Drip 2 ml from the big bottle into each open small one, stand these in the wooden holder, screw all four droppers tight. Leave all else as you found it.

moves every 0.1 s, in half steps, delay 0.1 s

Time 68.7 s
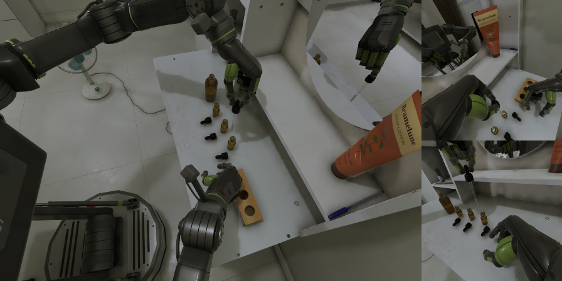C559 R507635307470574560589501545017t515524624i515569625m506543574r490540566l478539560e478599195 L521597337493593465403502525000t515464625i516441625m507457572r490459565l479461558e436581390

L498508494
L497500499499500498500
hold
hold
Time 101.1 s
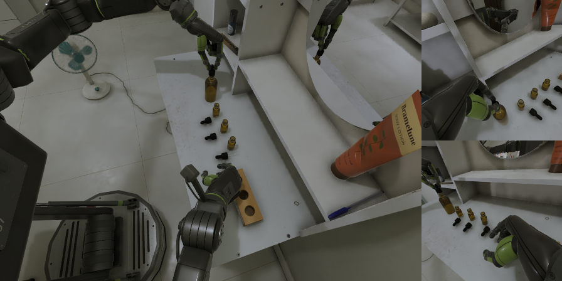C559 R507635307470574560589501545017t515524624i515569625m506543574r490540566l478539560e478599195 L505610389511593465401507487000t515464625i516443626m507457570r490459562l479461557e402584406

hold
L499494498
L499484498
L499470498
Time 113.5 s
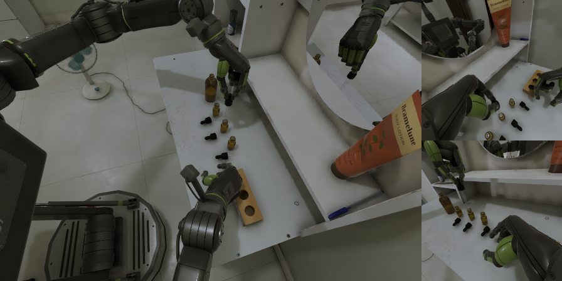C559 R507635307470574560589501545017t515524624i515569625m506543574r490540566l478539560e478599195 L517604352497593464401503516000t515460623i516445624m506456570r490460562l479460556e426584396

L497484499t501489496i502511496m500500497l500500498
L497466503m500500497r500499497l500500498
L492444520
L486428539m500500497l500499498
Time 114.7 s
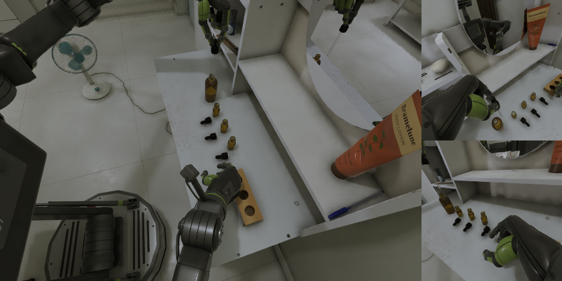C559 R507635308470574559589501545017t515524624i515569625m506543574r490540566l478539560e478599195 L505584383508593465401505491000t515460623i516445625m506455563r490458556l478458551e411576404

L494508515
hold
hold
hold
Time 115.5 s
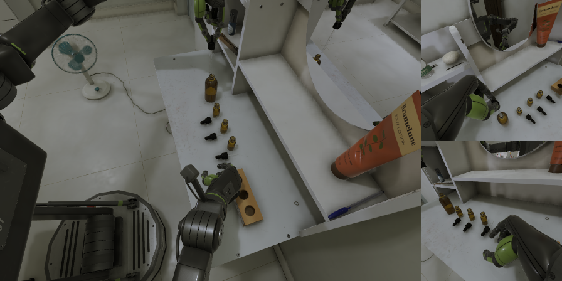C559 R507635307470574560589501545017t515524624i515569625m506543574r490540566l478539560e478599195 L504586388509593465401505488000t515460623i516445625m506455563r490458556l478458551e408577405

L504516501
L502518499
L499516498
L499512498
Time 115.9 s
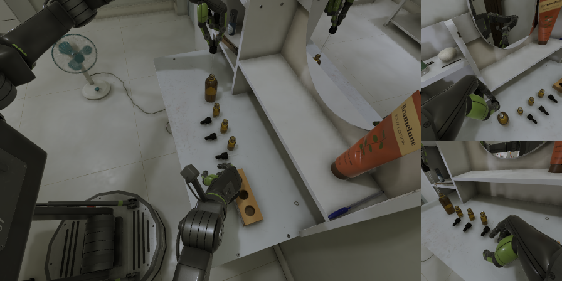C559 R507635307470574559589501545017t515524624i515569625m506543574r490540566l478539560e478599195 L505590389508593465401504488000t515460623i516445625m506455563r490458556l478458551e408578404

L499508496
L499504496
hold
hold
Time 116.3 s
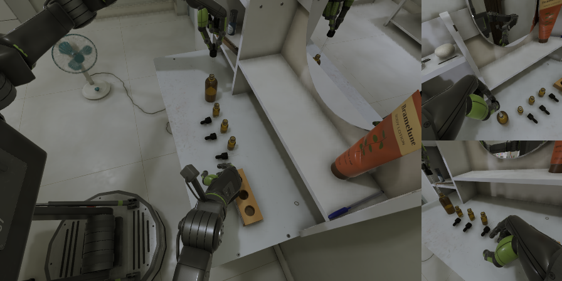C559 R507635308470574559589501545017t515524624i515569625m506543574r490540566l478539560e478599195 L505592389508593465401504488000t515460623i516445625m506455563r490458556l478458551e408579405

L497496499
L497500499
L497514499
L499532496
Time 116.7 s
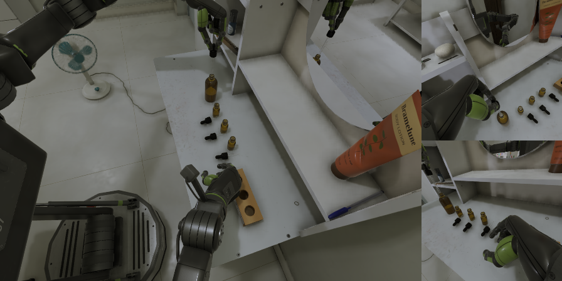C559 R507635307470574560589501545017t515524624i515569625m506543574r490540566l478539560e478599195 L505593389509593465401504488000t515460623i516445625m506455563r490458556l478458551e407579405

L499554496
L497568499
L497560499
L499544496
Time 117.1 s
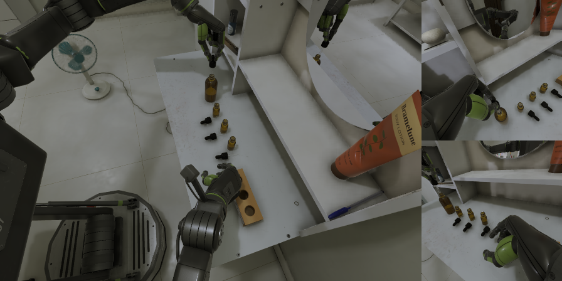C559 R507635307470574559589501545017t515524624i515569625m506543574r490540566l478539560e478599195 L505606389508593465401504488000t515460623i516445625m506455563r490458556l478458551e404583405

L499522496
hold
hold
Lt501491497i501509497
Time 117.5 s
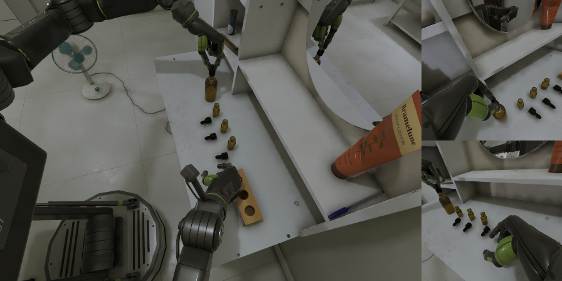C559 R507635307470574560589501545017t515524624i515569625m506543574r490540566l478539560e478599195 L505610389508593465401504487000t515460623i516445625m506455563r490458556l478458551e404584405

Lt500497499i500503499
Lt500502501i500499501m500501511r500502510l501503509
Lt500499500i500501500m500501509r500502508l501503507
Lm500500505r500501505l500501504
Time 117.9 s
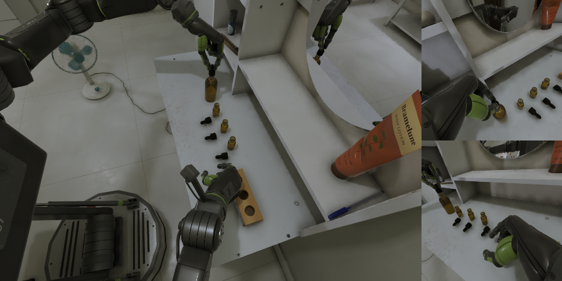C559 R507635307470574560589501545017t515524624i515569625m506543574r490540566l478539560e478599195 L505610389508593465401504487000t515463624i516442626m507456569r490460562l479460556e404584405

Lt501496499i501505498m500500499r500499499l500500499
L499494498
L499486498
L499472498
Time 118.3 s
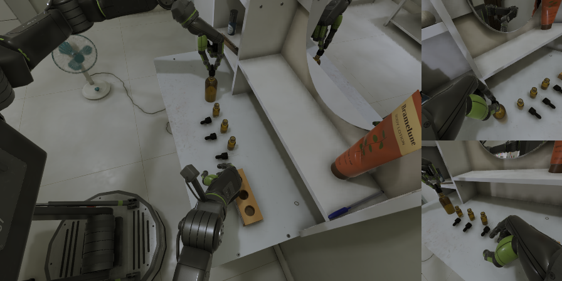C559 R507635307470574559589501545017t515524624i515569625m506543574r490540566l478539560e478599195 L506610389508593465401504487000t515462624i516444625m507456571r490459563l479461557e404584405

L499442498501500502500
L499412498499500504500
L499398496499500504500e533468493
L501404491499500504500e537466492
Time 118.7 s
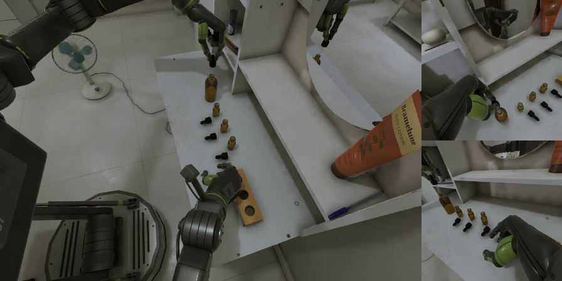C559 R507635308470574559589501545017t515524624i515569625m506543574r490540566l478539560e478599195 L506596389507593465401502487000t515462624i516444625m507456570r490459562l479461557e409579404

L508430468e538474487
L516462442499502503500t500496499i500502500m500500499r499500499l500499499e538484487
L522498421501510502500e535498486
L524520409500520500500
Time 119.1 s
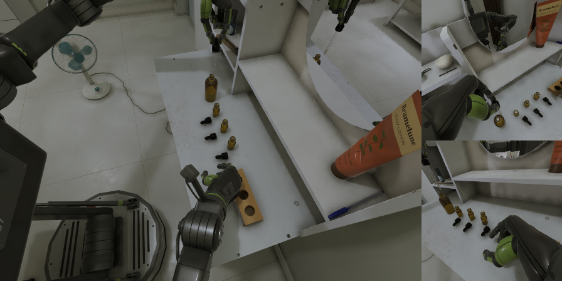C559 R507635307470574560589500545017t515524624i515569625m506543574r490540566l478539560e478598195 L508584380504593464401500489000t515462624i516443626m507456570r490459562l478460556e417575401

L524534408500524500500
L522536410500526500500
L520540417500526500500
L519540424499522498500
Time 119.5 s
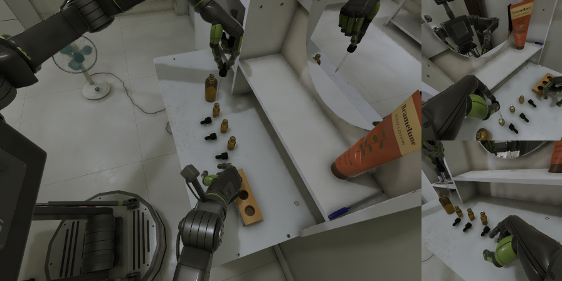C559 R507635307470574560589501545017t515524624i515569625m506543574r490540566l478539560e478599195 L514592361497593465400499508000t515462624i516443626m507456569r490459562l478460556e426579397

L512536449499514498500t500497499i501504498
L504528475
L499514490
hold
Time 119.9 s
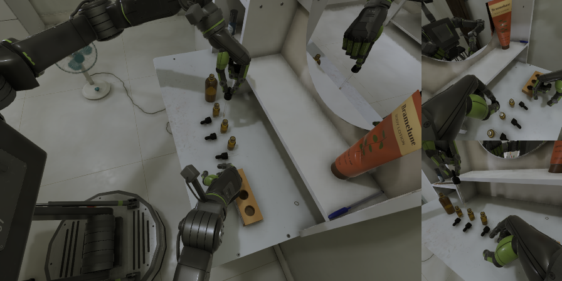C559 R507635307470574560589501545017t515524624i515569625m506543574r490540566l478539560e478599195 L516599352494593465401500516000t515462624i516443625m507456570r490459562l478460556e428582395

hold
hold
L503500501501500502500
L504502501
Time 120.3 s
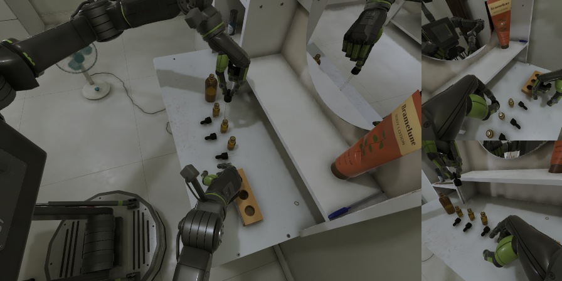C559 R507635307470574560589500545017t515524624i515569625m506543574r490540566l478539560e478599195 L516600351494593465401500516000t515462624i517443625m507456569r490459562l478460556e428583396

L504508499501500502500
L502514499
L500514500
L499510498500500500500e500500500
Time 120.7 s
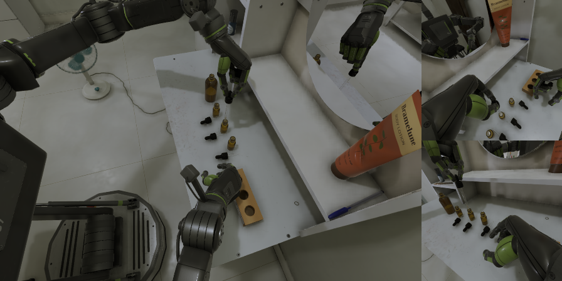C559 R507635307470574560589501545017t515524624i515569625m506543574r490540566l478539560e478599195 L517602352493593465401499516000t515462624i517443625m507456569r490459562l478460556e429583395

Le500498500
hold
L497498499
hold
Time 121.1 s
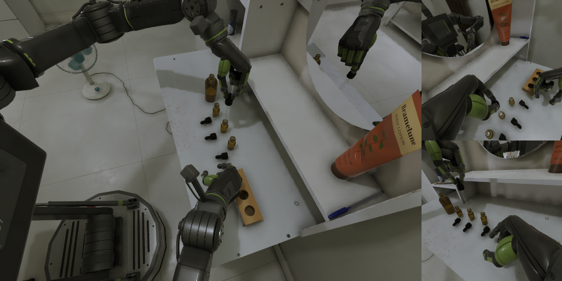C559 R507635307470574560589501545017t515524624i515569625m506543574r490540566l478539560e478599195 L517604352493593465401498516000t515462624i517443625m507456569r490459562l478460556e429583395

Lt501495498i500504499
L497498499499500498500t501490497i501509498m500500499r500500499l501500499
Lt502486495i502513495m500500497r500499497l500500498
L497498497501500496500i502513495
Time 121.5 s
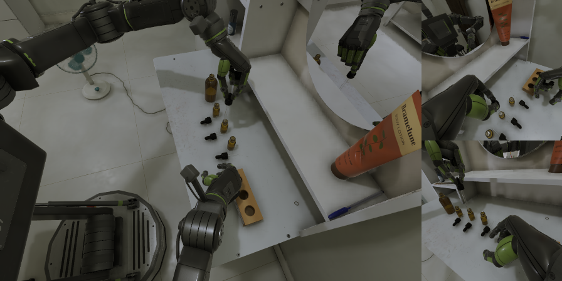C559 R507635307470574560589501545017t515524624i515569625m506543574r490540566l478539560e478599195 L517604352493593465401499516000t515460624i516444625m507456569r490459561l479460555e428584395

L496498495501500491500m500500497r500499497l500499498
L497500497m500500497r500499497l501499498
L497496499501500496500l501499498
L497484499
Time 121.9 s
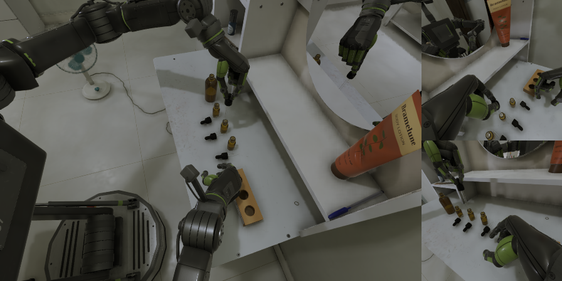C559 R507635307470574560589501545017t515524624i515569625m506543574r490540566l478539560e478599195 L517604352497594465401503516000t515460623i516445625m507456565r490457557l478459552e426585396

L495468504m500499498l500500499
L492444520
L486426539
L480426553500496500500
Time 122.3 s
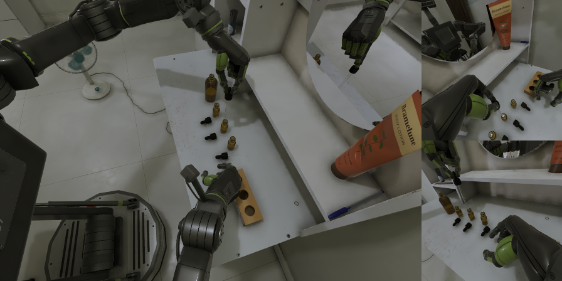C559 R507635307470574560589501545017t515524624i515569625m506543574r490540566l478539560e478599195 L516597354498594465401504516000t515460623i516445625m507455563r490457556l478459551e426582397

L474434566500492500500
L468458579500480500500e461480522
L463480589500470500500e443488526
L461494589500468500500e441498526
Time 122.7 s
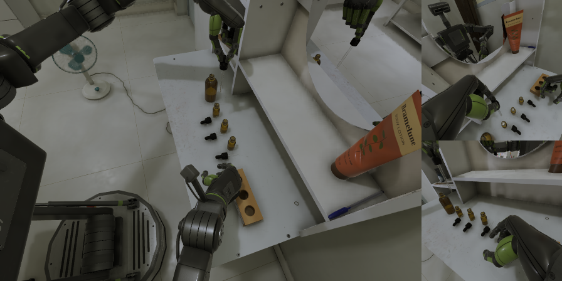C559 R507635307470574560589501545017t515524624i515569625m506543574r490540566l478539560e478599195 L510584371502594465400504505000t515460623i516445625m507455563r490457556l478459551e417576401

L464500582500472500500e448500520
L475506557500482500500
L486510534
L494506515
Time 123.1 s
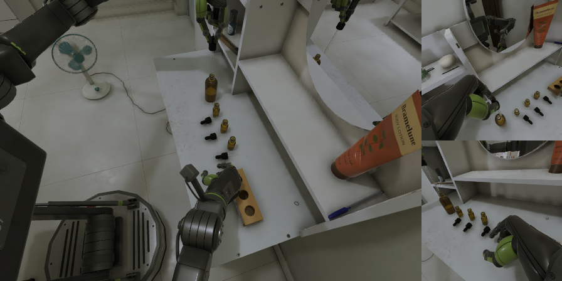C559 R507635308470574559589500545017t515524624i515569625m506543574r490540566l478539560e478599195 L504585387508593465401504488000t515460623i516445625m507455563r490457556l478459551e408577404

hold
L499498496
hold
hold
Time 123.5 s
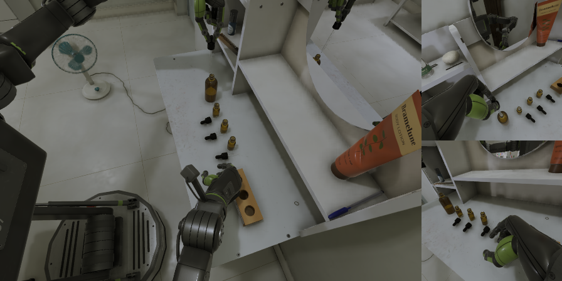C559 R507635307470574560589501545017t515524624i515569625m506543574r490540566l478539560e478599195 L503586388508593465401504488000t515460623i516445625m507455563r490457556l478459551e408577405

hold
L504500499501498502500
L506504500
L508510499
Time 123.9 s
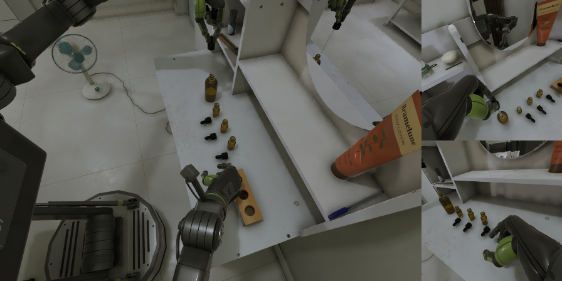C559 R507635307470574559589501545017t515524624i515569625m506543574r490540566l478539560e478599195 L504586388508594466401504487000t515460623i516445625m507455563r490457556l478459551e409577404

L506514500
L503516501
L498518501
L497514497
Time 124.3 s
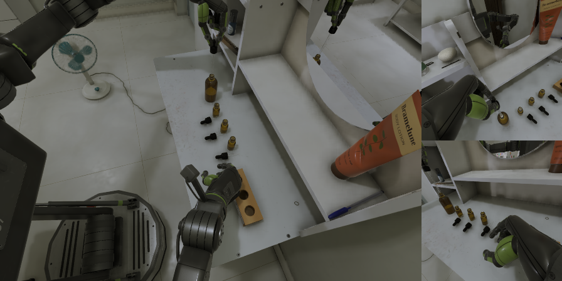C559 R507635307470574559589501545017t515524624i515569625m506543574r490540566l478539560e478599195 L506590389508594466401503487000t515460623i516445625m507455563r490457556l478459551e409578404

L499508496
L499504496
hold
hold
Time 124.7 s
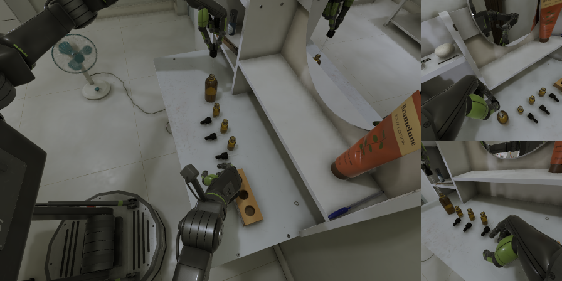C559 R507635308470574560589501545017t515524624i515569625m506543574r490540566l478539560e478599195 L505593389508594466401503487000t515460623i516445625m507455563r490457556l478459551e408579404

hold
L499514498
L499534498
L497556499
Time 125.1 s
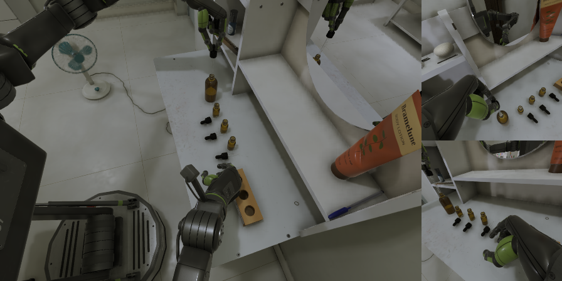C559 R507635307470574560589500545017t515524624i515569625m506543574r490540566l478539560e478599195 L506595389508594466401503487000t515460623i516445625m507455563r490457556l478459551e407580405

L497568497
L499560496
L499542496
L497520499
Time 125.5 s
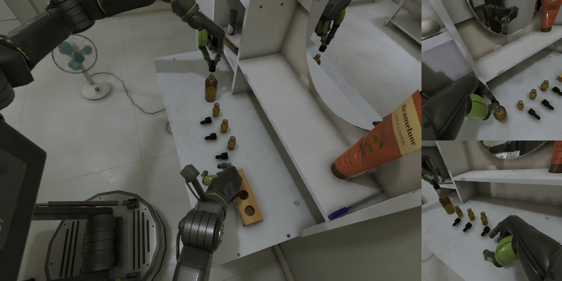C559 R507635308470574559589501545017t515524624i515569625m506543574r490540566l478539560e478599195 L506607389508594466401503487000t515460623i516445625m507455563r490457556l478459551e405583405

L497504499500500500500
hold
hold
Lt501494498i501506498
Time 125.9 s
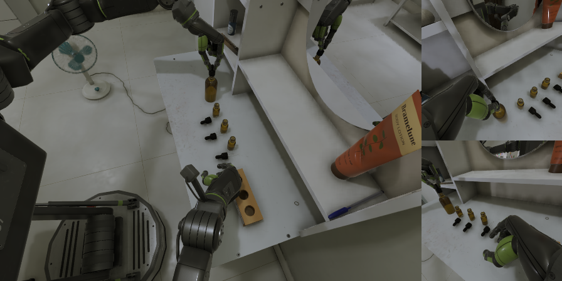C559 R507635307470574560589501545017t515524624i515569625m506543574r490540566l478539560e478599195 L505611389508594466401503487000t515460623i516445625m507455563r490457556l478459551e404584405

Lt499500500i500501500
Lt500502500i500498500
hold
hold
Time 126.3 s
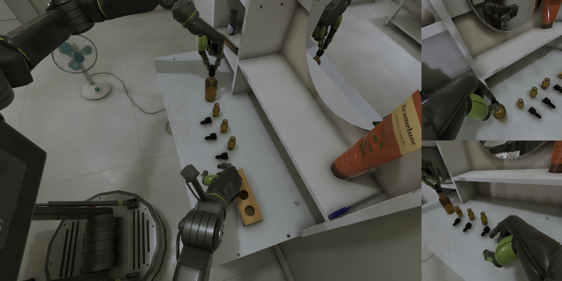C559 R507635307470574559589501545017t515524624i515569625m506543574r490540566l478539560e478599195 L505610389508594466401503487000t515463624i516443625m507455563r490457556l478459551e404584405

hold
Lt500499500m499501511r500502509l501502508
Lm499501510
Lr500501506l500501505
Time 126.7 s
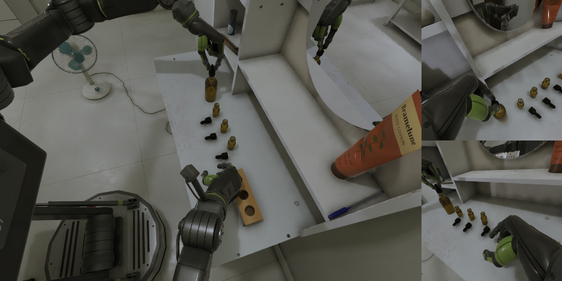C559 R507635307470574559589501545017t515524624i515569625m506543574r490540566l478539560e478599195 L505610389508594466401503487000t515464624i516441625m506457569r490459561l479460556e404584405

L499496498l500500501
L499492498
L499484496
L499462496501500502500
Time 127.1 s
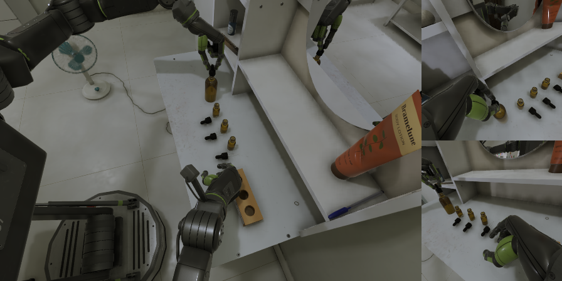C559 R507635307470574559589501545017t515524624i515569625m506543574r490540566l478539560e478599195 L506610389508594466401503487000t515464624i516441625m506456573r490459565l479461558e404584405

L499432498499500504500e522476497
L500410500
L499402498499500504500
L502414487
